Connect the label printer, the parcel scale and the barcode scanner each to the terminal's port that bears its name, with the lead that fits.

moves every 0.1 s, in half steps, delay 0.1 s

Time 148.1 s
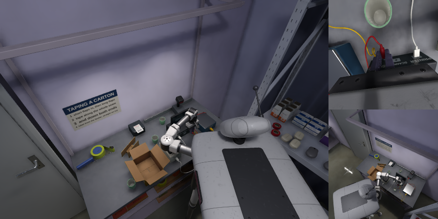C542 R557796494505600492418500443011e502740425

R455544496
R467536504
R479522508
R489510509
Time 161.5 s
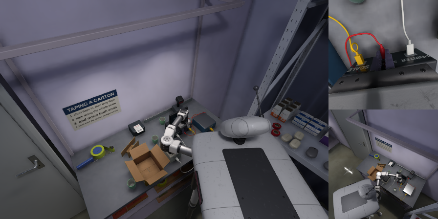C542 R545803502508599490417501444011e503740426

R495508503502500503500
R495504503485498491500
R495506503496498498500
R495510503515500509500
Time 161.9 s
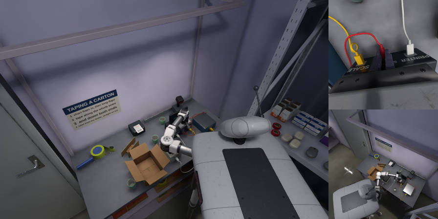C542 R544803503508599489417500444011e503739427

R494508502504500502500
R496504500486498492500
R494506502494498499500
R495510503514500510500
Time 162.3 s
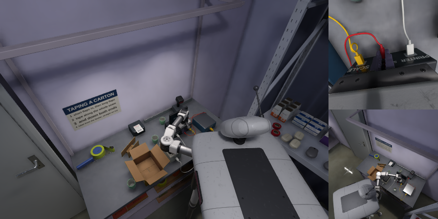C542 R544803503508599490417500444011e503739427

R495508503510500508500
R495506503496498498500
R495506503492498495500
hold
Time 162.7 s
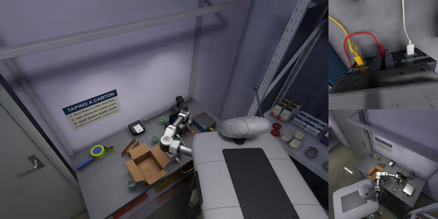C542 R544804503505600493417501444011e503739426

hold
R494504502
R494500502
hold
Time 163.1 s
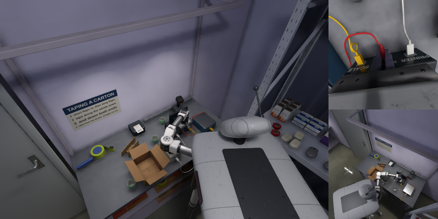C542 R544804503506600492417501444011e503739426

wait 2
R495502503
R494504502
R494506502
hold
R494508502
R496510500
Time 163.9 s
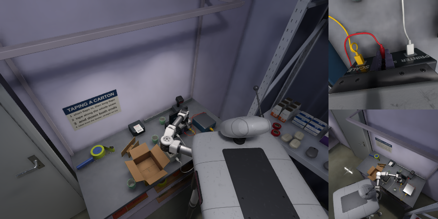C542 R544804503506600493417501444011e503739426

hold
hold
R494504502
R496500500
hold
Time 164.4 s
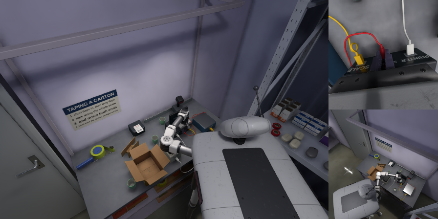C542 R544804503506600493417501444011e503739426

hold
R494500502502500503500
R493502504510500508500
R493502504516498511500
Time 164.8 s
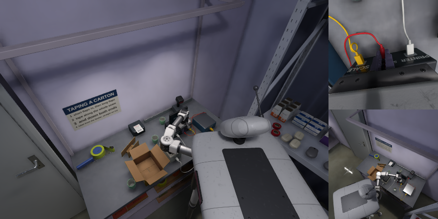C542 R544804503505600493417500444011e503738426

R492502505516498511500
R490502506513500509500
R491500508
hold
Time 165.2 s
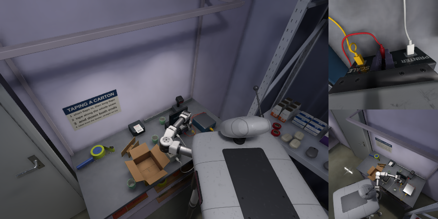C542 R544804503499600503417501444011e502738423

hold
hold
R493500507
R489500509
R489500512
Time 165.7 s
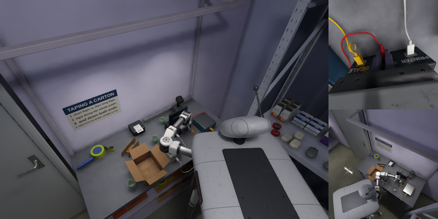C542 R543804504498600503417500444011e502738423

R490500511
R491500513
R490500514
R490498511
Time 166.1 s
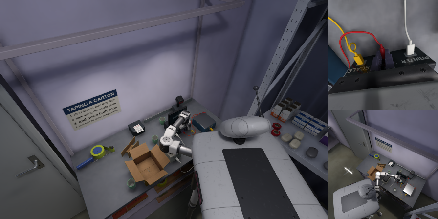C542 R542804505498600503417500444011e502738424

hold
R496498505
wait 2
R496502505
R496506505
hold
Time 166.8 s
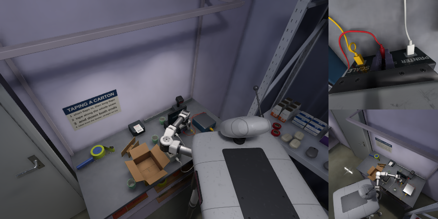C542 R542804506498600503417500444011e502738425

hold
R496506505497498499500
R498504504492498495500
R498506504497500499500
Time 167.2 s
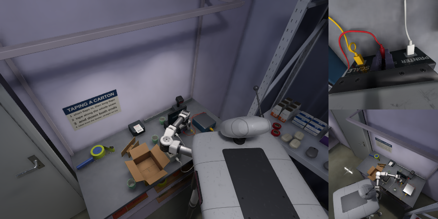C542 R542804506499600501418500443011e503738426

R496508505514500510500
R496508505514500508500
R496504505494500494500
hold
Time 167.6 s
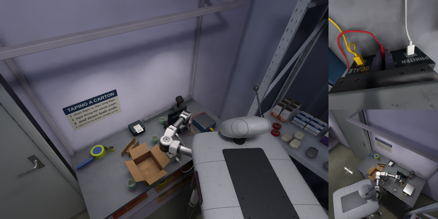C542 R542804506497600505417500444011e502738425

R496508505509500506500
R496508505516500511500
R496506505503500501500
R496504505492500495500
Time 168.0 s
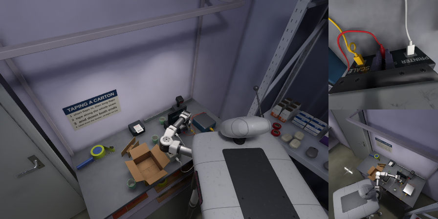C542 R542804506495600507417500444011e502737424

hold
R496506505
R496506505500500500500
hold
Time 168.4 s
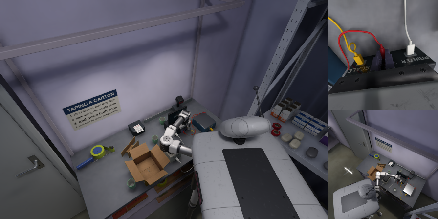C542 R542804506497600504417500444011e502737425

hold
R496502505
R496500505
R496498505
hold
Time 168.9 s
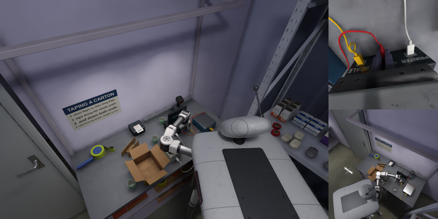C542 R542804506498600503417500444011e502737425

hold
R498498501
R502498499
R501498497
hold
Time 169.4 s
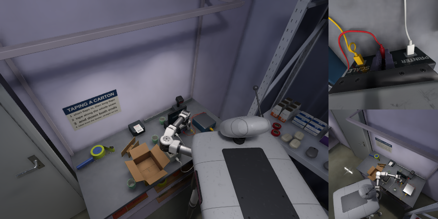C542 R542804506497600504417500444011e502737425

hold
R502500499500498500510
R501502502500498500507
R501502502500500500500
hold
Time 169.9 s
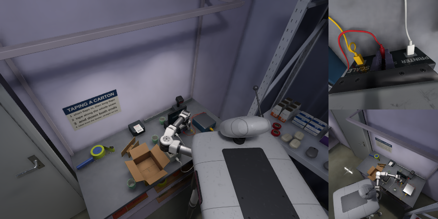C542 R542804506497600504418500443012e502737425

R502500499508500505500
R502500496515500509500
R501498494519500512500
R502498496520500513500
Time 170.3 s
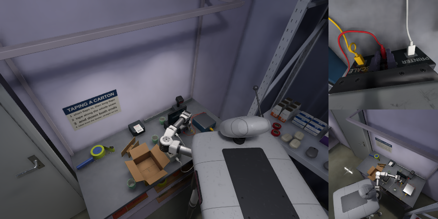C542 R542804506493599511418500443018e501736422

R503498498517500513500
R501500497513500509500
R499500498508500505500
hold
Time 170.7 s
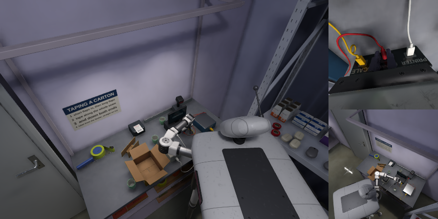C542 R542804505485596522418500443018e500735419

hold
R500502500510500508500
R500504500519500514482
R500502500514500510500
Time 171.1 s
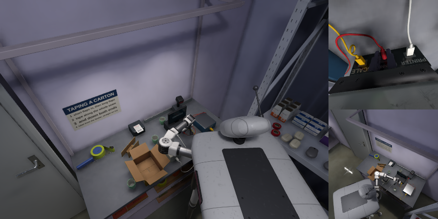C542 R543804505481594528418500443018e500735418

hold
hold
hold
hold
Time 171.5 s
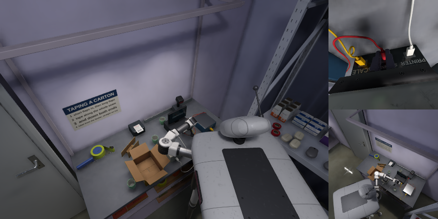C542 R542805505478592531418500443012e500735418

hold
R500498500491500494500
R500496500483500487500
R502496499480500487500
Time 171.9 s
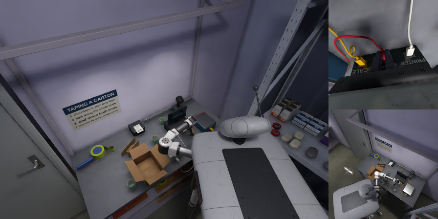C542 R543804505484596523418500443011e500734419

R500498500484500489500
R500502500490500492500
R500506500496500498500
R500508500
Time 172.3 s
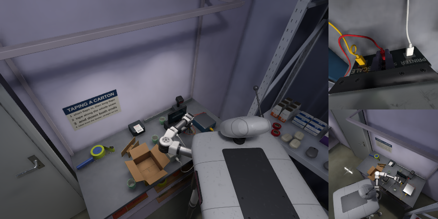C542 R543804505488598517418500443011e501734420

hold
hold
R499508503495500496500
R498506504489500493500
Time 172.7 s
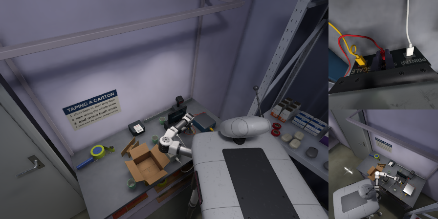C542 R543804505488598516418500443011e501734421

R498508504495500496500
R496512505513500509500
hold
R496506505491500494500
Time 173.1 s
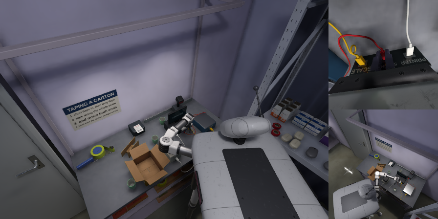C542 R543804505487597519418499443011e501734420

R496504505487500491500
R497510507508500505500
hold
R496506505492500495500
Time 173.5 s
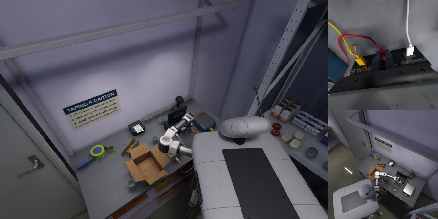C542 R543804505487597518418500443011e501733420

hold
R496510505508500505500
R496512505516502511500
R496508505503500501500
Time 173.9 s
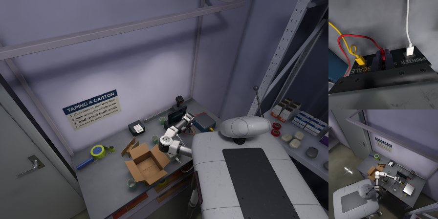C542 R542804505485597521417499444011e501733420

R496506505491500494500
hold
hold
hold
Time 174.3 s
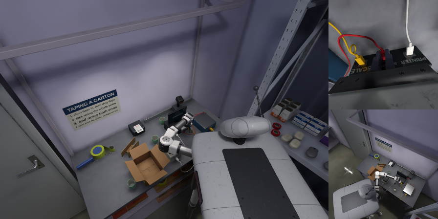C542 R542804505488598517417500444011e501733421

R496508505496500498500
R496506505490500492500
R498508504496500498500
R496512505514500510500
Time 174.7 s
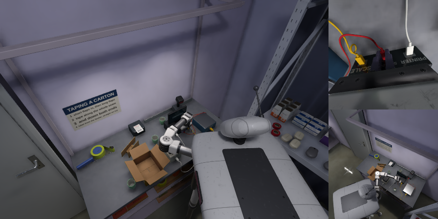C542 R542803505490599514417500444011e501733422

R497512507513500509500
R496506505491500494500
hold
R496510505508500505500
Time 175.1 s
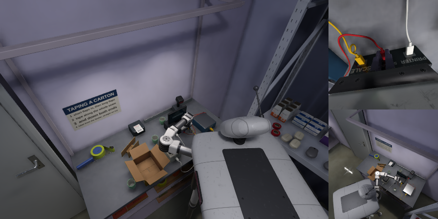C542 R542803505490598514417500444011e501733422

hold
R496506505491500494500
R498504504487498491500
R496510505509500506500
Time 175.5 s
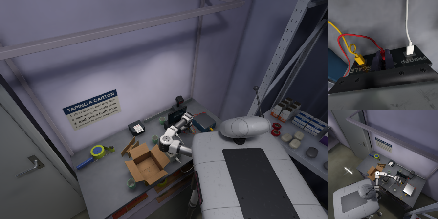C542 R542803505490598514418500443011e501732422

R496512505515500509500
R497508507500500500500
R496506505491500494500
hold
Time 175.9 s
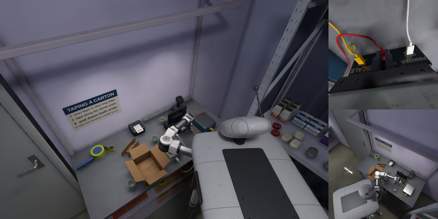C542 R542804506488598518417500444011e501732421

hold
R497506507497500499500
R496506505492500495500
R496504505491500494500
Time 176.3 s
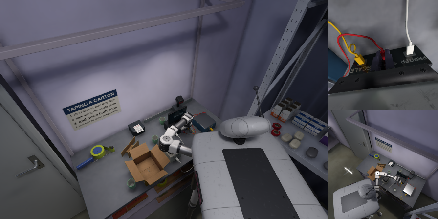C542 R542804506489598515417500444011e501732422

R497508507504498502500
R495512508516498511500
R496508505504500502500
R496504505486500490500
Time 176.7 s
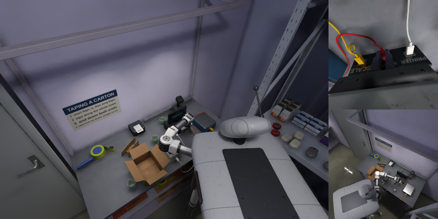C542 R542804506487597518417500444011e501732421

R496506505496500498500
R494510506515500509500
R496510505509500506500
R496506505495500496500
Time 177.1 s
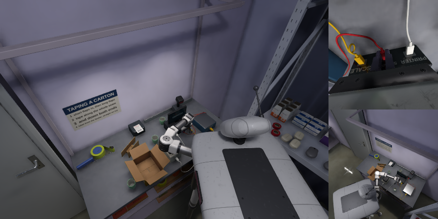C542 R542804506486597520417500444011e501731421

R496506505492500495500
hold
hold
R502500499
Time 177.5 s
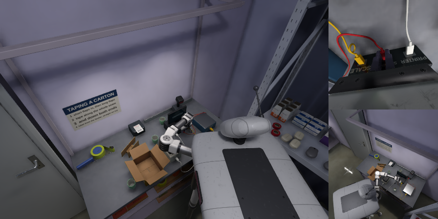C542 R542804506488598517417500444011e501731422

R504500495
hold
hold
R500498500500500500500
hold
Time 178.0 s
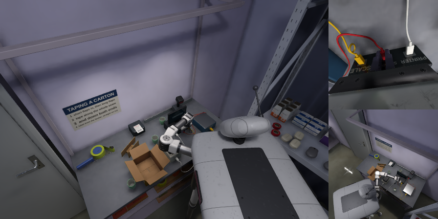C542 R542804506488598517417500444011e501731421

hold
hold
R500500500
hold
hold
hold
R500500500500500500516
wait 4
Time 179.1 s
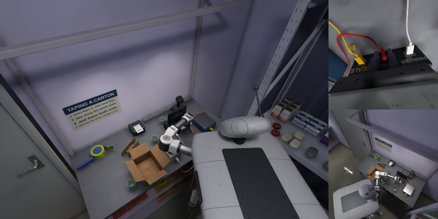C542 R542804506488598517417500444027e501731421

R504486495
R510466486
R517448475
R524440463
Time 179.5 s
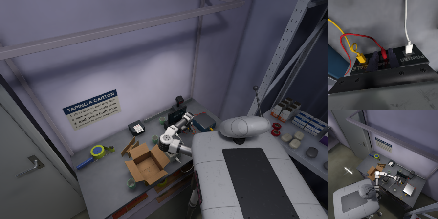C542 R543799504488598517417500444027e501727419

R532438456499500498500
R535442450
R532450454
R526460462
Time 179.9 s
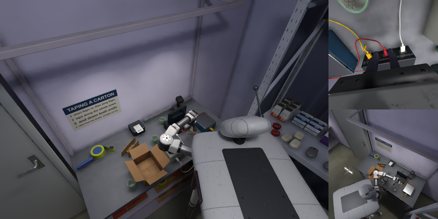C542 R550786494488598517417500444027e501719414

R517474475
hold
hold
hold
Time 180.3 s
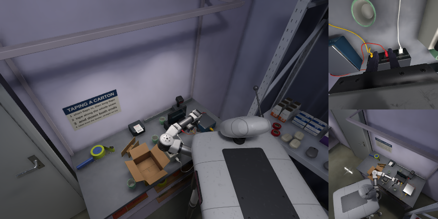C542 R553781489488598517417500444027e501717412

hold
R500500500
hold
hold
